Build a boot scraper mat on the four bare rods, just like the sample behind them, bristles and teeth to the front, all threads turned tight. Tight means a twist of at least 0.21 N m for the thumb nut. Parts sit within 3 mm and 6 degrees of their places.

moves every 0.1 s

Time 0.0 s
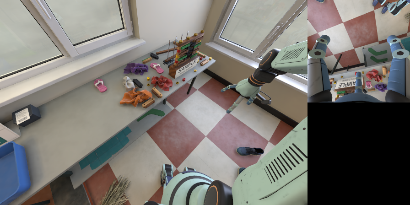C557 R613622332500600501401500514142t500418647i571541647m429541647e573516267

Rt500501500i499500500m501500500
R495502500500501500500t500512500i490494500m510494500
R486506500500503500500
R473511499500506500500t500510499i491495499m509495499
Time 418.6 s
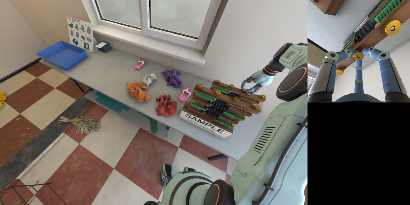C557 R650631357500600500535500594021t500482647i516509646m484510646e598548290

R501499500500559500500
R501499500500559500500
R501499500500559499500
R500499499500559499500
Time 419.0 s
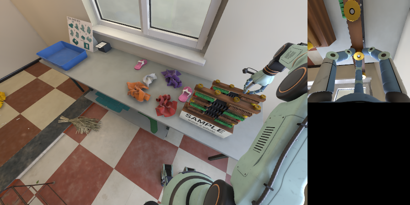C557 R650631357500600500595500531021t500482647i516508646m484510646e599548290

R500499499500559499500
R501499500500559500500i477489487m518486488
R501499500500559500500
R501499500500559499500i475493487m515483489
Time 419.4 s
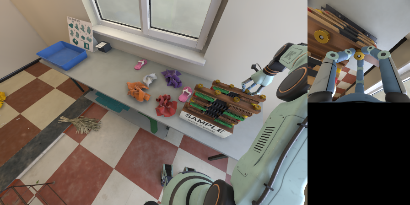C557 R650631357499600500584501446021t500482647i518503646m487514646e599548290

R500499499500559499500i475497487m514479488
R500499498500560499500t501518491i474501488m512475488
R500499498499560500500t501517491i474505488m511473487
R499499498499560500500t501517491i475507489m509470487
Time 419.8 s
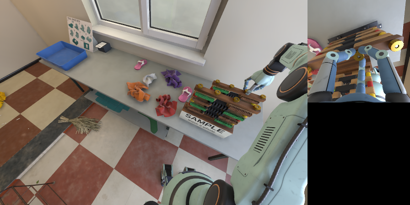C557 R651631357500600501510501401019t500483646i515498644m490518645e599548290

R497499498500556500500t501518490i477510491
R495499499500535500500t501518491i480514494
Rt501518491i483512495
R494499502499502500500t501517491
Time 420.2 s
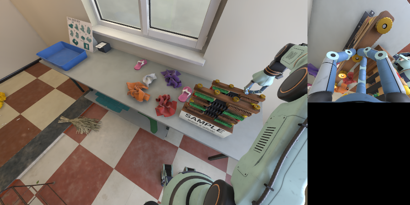C557 R651631357500600501458501409015t500483646i511499642m494519644e598548290

Rt501518490
R493499502t501518490i482511494
Rt501514493i487506496m504476492
Rt500505498i496501499m503494498
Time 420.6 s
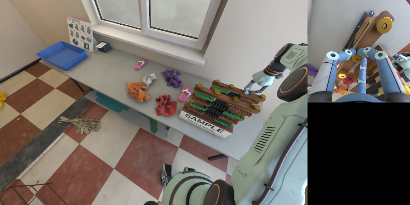C557 R651631356501600500458500409016t500483646i511498642m495519644e598548290

Rt500499500i501501500m499500500
Rt500497500i502503500m496501500
Rt500495500i502504500m493501501
Rt500490500i508512502m487503502
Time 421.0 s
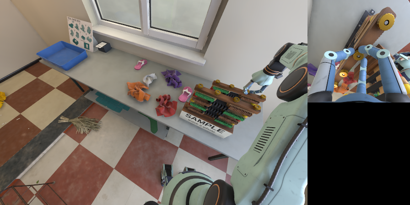C557 R651631357501600500458500409024t500479646i518498643m492521644e598548290

Rt500491500i509515503m484497503
Rt500495500i510516503m488495502
Ri504509502m493493501
Rt500501500i499503501
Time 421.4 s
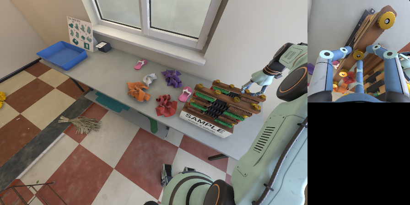C557 R650631357500600500458500409042t500471647i527514646m477516646e598548290

R500499500500497500500
R500494500500481500500
R500488500500463500500
R501486500500455500500
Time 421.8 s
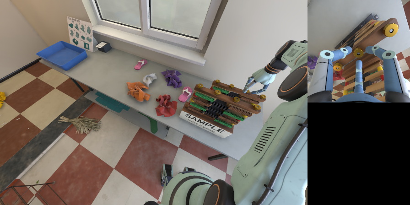C557 R650627357501600500494500400040t500472647i524514647m476514646e598547290

R504487498500454501500
R511490494500453501500
R517494491500454501500
R523497488500454500500
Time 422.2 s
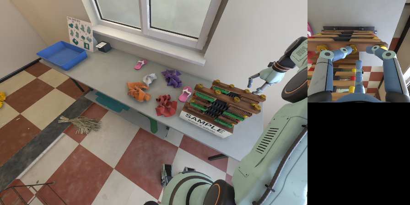C557 R656624354500600500560500420040t500472647i524514647m476514646e600547288

R526500486500454500500
R527501485500454500500
R526504486500454500500
R521506489500454500500
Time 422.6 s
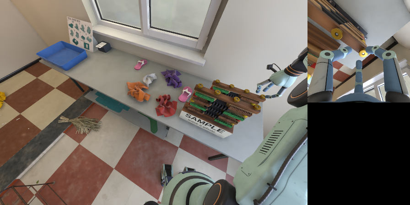C557 R666624348500600500595500470040t500472647i524514647m476514646e606550286

R515510492500453500500
R508512496500454500500
R502513499500454500500
R500510500500454500500
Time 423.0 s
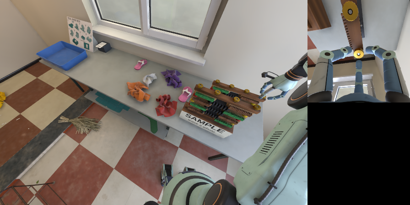C557 R670630346500600500589500546040t500472647i524514647m476514646e609553286

R500507500500456500500
R500503500500473500500
hold
hold
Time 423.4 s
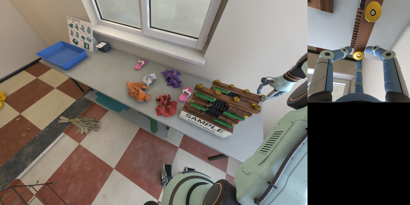C557 R670631346500600500569499573040t500472647i524514647m476514646e609553286

R500500500500500500500
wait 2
Rt500506500i495497500m505497500
Rt500512500i489494500m510494500
R499500500t500512500i489494500m510494500
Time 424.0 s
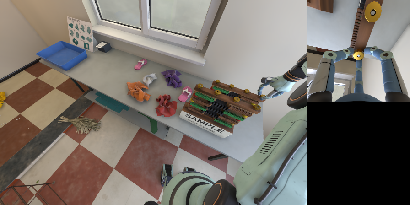C557 R670631346500600500569499573027t500479647i519512648m482511647e609553286

Rt500501499i497498498m502498499
Rt500504497i493494495m505496496
Rt500505496i493493494m507495495
Rt500510497i488491494m511493495
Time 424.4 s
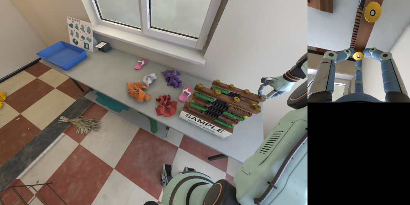C557 R670631346500600501569499573024t500480646i517513646m483510646e609553286

Ri488490494m512493495
R499499500500504500500t500511496m513493494
R500499500500523500500t500511495i489491494m514492493
R500500500500543500500t500512494i487490493m515491492
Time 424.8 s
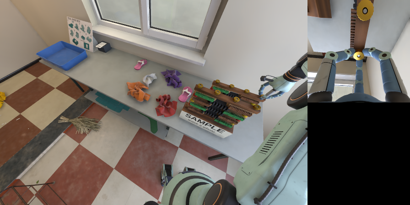C557 R670631346500600500584500554022t500481646i517509646m486512646e609553286

R499500500500553500500t500513494i485491493m514488492
R499499500500554500500t500514494i481494492m512485492
R500499500500554500500t500514494i479497491m511481491
R500499499500555500500t500515493i478500491m510476490
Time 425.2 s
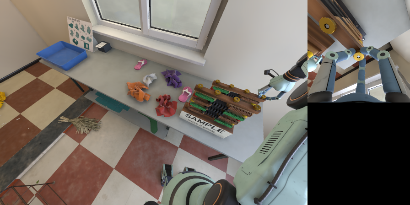C557 R670631347500600501597500476020t500482646i516503645m491518645e609554286

R500499498499556500500t500516492i478502490m508472489
R499499498499555500500t500516492i477505491m508469488
R500499498500555499500t500517491i475508490m508468487
R498499497500556499500i477511492
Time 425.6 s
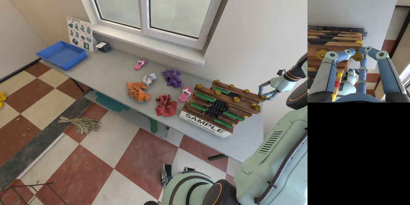C557 R671631347500600501548500412017t500482646i514501644m495518644e609554286

R496499497500556500500
R495499498500556500500t500516492i483494490m508480491
R493498499499555500500
R493497501499551500500
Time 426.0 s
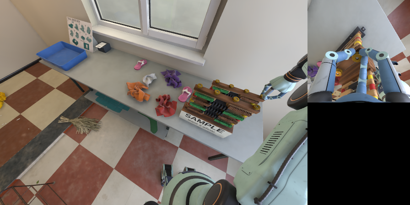C557 R671631346501600500468501405014t500482646i512502644m506513638e609554286

R494498502500532500500i483496490m498483496
Rt500518492i482496490m497486499
hold
R493498503499500501500
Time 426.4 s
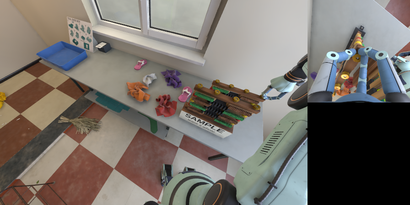C557 R671631346501600501451501413012t500483646i512500643m508511636e609554286

hold
hold
Rt500513494i487496493m499493499
Rt500504498i495499498m499497500
Rt500499500i501501500m499501500
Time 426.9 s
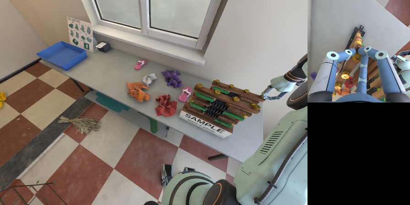C557 R671631346500600500450500413014t500483646i514499644m509511636e609554286

Rt500497500i502502500m496502501
Rt500496500i502503500m494503502
Rt500490499i508509500m476507508
Rt500490499i507513501m465505511
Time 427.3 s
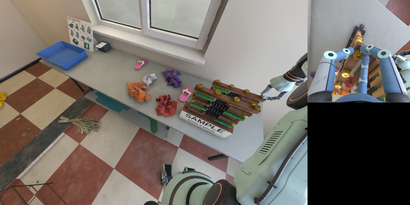C557 R670631346500600500450500413025t500476647i521502645m507515635e609554286

R499501501t500495500i507514501m459506512
R500502501i502507501m464504507
Rt500502500i499502501m490497502
Rm502495501
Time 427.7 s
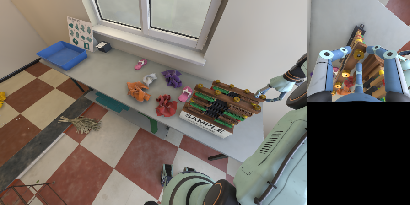C557 R670631346500600500450500413049t500471647i526514646m466519647e609554286

Rt500501500m509495500
Rm509495499
Rm508494499
R501499501500496500500m507493498
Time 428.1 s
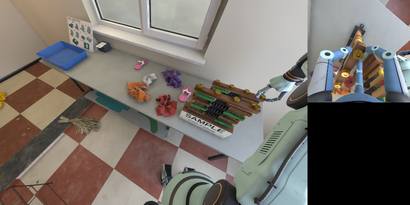C557 R670631346500600500451500413042t500472647i524514647m474518647e609554286

R501494501501478500500
R500488501501459500500m504493498
R497486501500450500500m499500500
R493488503500447500500m497502501
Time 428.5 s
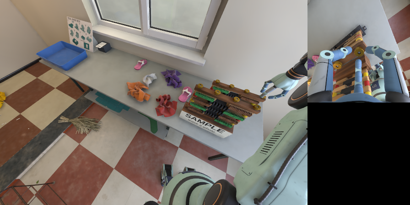C557 R670627347500600500501500400037t500472647i524514647m478511646e608552286

R480491510500447500500
R466493518500448500500
R455496525500448500500
R449499528500448501500m500501500
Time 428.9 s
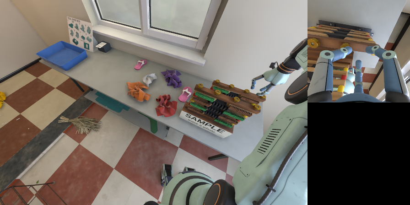C557 R659624352501600500565500424039t500472647i524514647m476513647e601547288

R446501529500447501500
R449503527500448501500
R458506523500449500500
R470510516500448500500
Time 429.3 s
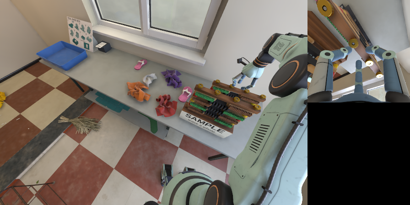C557 R634625365501600500600499504040t500472647i524514647m476514647e590544292

R485512508500448501500
R495513503500448501500
R500511500500448501500
R500506499500451501500
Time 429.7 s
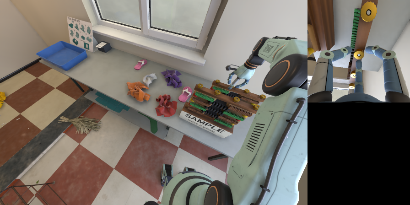C557 R630630368500600500567500574040t500472647i524514647m476514647e589546294

R501502500500469500500
hold
R500500500
R500500500500500500500
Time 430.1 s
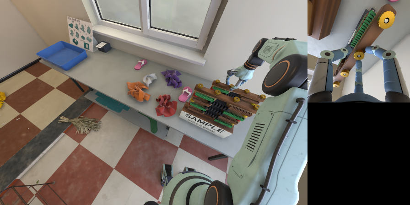C557 R630631368500600500545500589040t500472647i524514647m476514647e589546294

R500500500
Rt500506500i495497500m505497500
Rt500512500i490494500m510494500
Rt500512500i489494500m511494500
Rt500502499i496498499m504498499
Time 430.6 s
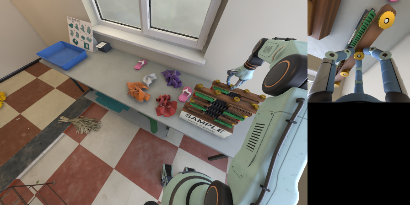C557 R630631368500600500545500589024t500481647i518510647m482510647e589546294

Rt500506496i490495494m510494494
Rt500513493i483490489m518490489
Rt500517492i479488487m521488487
hold
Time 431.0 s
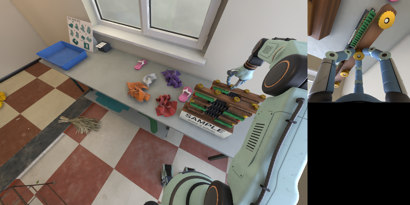C557 R630631368500600500545500589021t500482646i517510646m484509646e589546294

R500499500500504500500
R500499500500523500500t500515493
R500499500500543500500
R499499501500553500500m518486488
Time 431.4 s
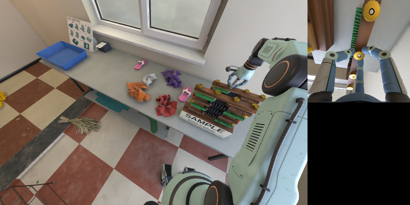C557 R630631367500600500572500570021t500482646i519506646m487513646e589546294

R499499501500555500500i476494488m515483489
R500499500500554499500t500515492i477499489m513479488
R500499499500554499500i477503490m511475488
R500499499500556499500i476505490m509473488
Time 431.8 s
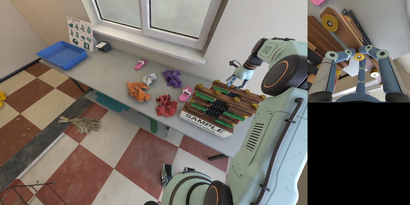C557 R630631368500600500600500494021t500483645i517499644m490518645e589546294

R501499498500555500500i477508491m509470488
R500499498501555500500i477508492m508469488
R500499497500556500500t501515492i477510492
R498499496500555500500t501515492i480511493
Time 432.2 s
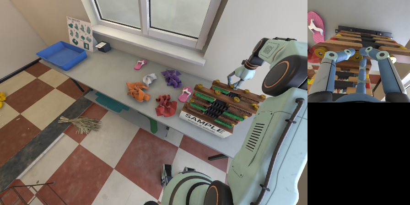C557 R631631368500600501555500417017t500481646i511506644m494517644e589547294

R495499497499555500500t500516493i483496491m510480490
R493499498499556500500i489488491m508482491
R495499501500551500500t500518492i490483491m505483493
R495499501500532500500t500518491i487487490m500484496
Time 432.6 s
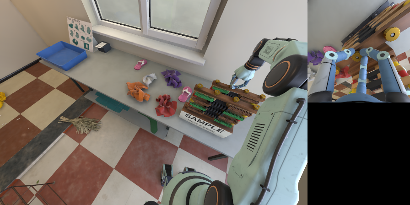C557 R631631367500600501483501402016t500481646i513503643m502516640e589546294

R494499501500511500500
Rt500518491i485492491m495484499
R495498502
Rm493483499
Rt500514493i489494493m497489499
Rt500505498i496498498m499497500
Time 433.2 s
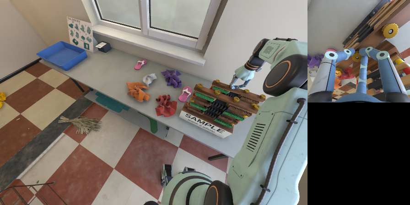C557 R631631367500600501478501402017t500480646i513502643m502516641e589546294

Rt500499500i501500500m499500500
Rt500497500i502501500m497501500
Rt500495500i503502500m494501501
Rt500491500i506507501m478502505
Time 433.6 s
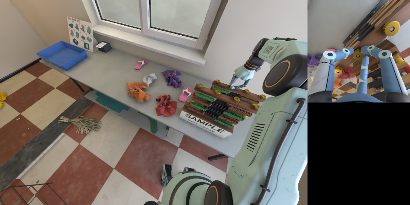C557 R631631368500600501478501402026t500476646i519505645m501519640e589546294

Rt500494500i507509501m474503506
Rt500498500i507510502m471498505
R500499500500497500500i503505501m485496502
R500494500500479500500i500502501m496495501
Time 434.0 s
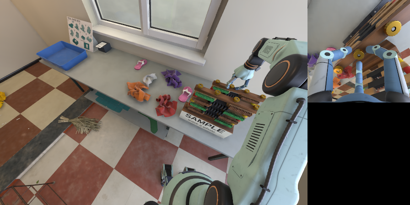C557 R630630368500600500484500401043t500472647i526514646m472516646e589546294

R500488500500460500500m503497500
R499487500500452500500
R496488501499450500500m502499500
R490491506499450500500
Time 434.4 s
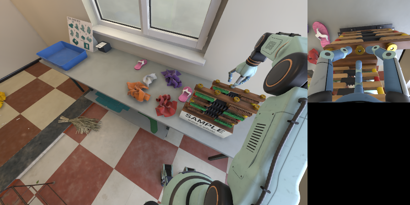C557 R629625368501600500553500415040t500472647i525514647m475514646e588544293

R483494510500450501500
R477497512500450501500
R474499514500450500500
R473501515500450500500
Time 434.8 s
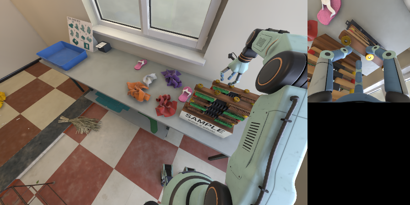C557 R619624374501600500597499476040t500472647i525514647m476514646e584545296

R474504514500451501500
R479507511500450501500
R485509508500450501500
R492511504500450500500
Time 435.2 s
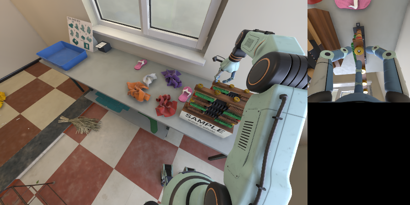C557 R611627378500600500587500549040t500472647i525514647m476514646e580547298

R498513502500450500500
R500511500500450501500
R500506500500454501500
R500502500500472500500
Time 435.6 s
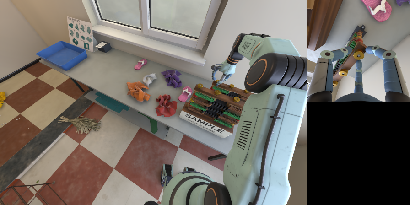C557 R610631378500600500536500593040t500472647i525514647m476514646e580548299

R500501500500490500500
hold
hold
Rt500506500i495497500m505497500
Rt500512500i489494500m510494500
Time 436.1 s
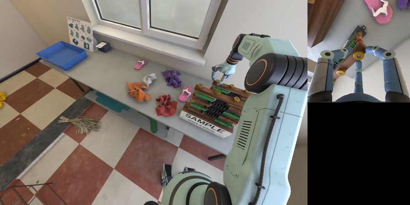C557 R610631378500600500532500595038t500473647i524514647m476514646e580548299

Rt500512500i489494500m510494500
Rt500501499i497498498m501500499
Rt500503497i492495495m505497496
Ri491494494m506496495
